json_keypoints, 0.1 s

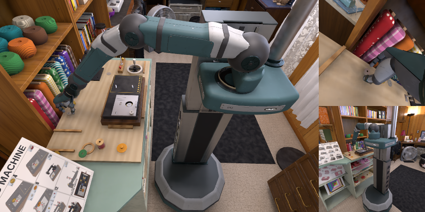R -12 -719 913, 0 -2 -100, -15 -99 2, 21, tips 15 22 125, 15 72 126, 7 44 74. Base. Camera 545 -262 1606, -66 1 -75, -2 100 2
{"arm": {"points": [-12.3, -716.4, 1033.0, -9.4, -698.5, 912.7, -15.5, -739.1, 913.5], "thumb": [14.9, 21.8, 124.6], "index": [15.2, 71.8, 125.8], "middle": [6.6, 44.0, 74.0]}, "base": [0.0, 0.0, 0.000]}

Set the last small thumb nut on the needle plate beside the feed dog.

{"arm": {"points": [-12.2, -715.4, 1023.9, -9.2, -697.6, 903.5, -15.3, -738.1, 904.3], "thumb": [15.2, 22.3, 124.7], "index": [15.2, 71.4, 125.8], "middle": [6.6, 43.8, 73.5]}, "base": [0.1, 0.0, 0.000]}
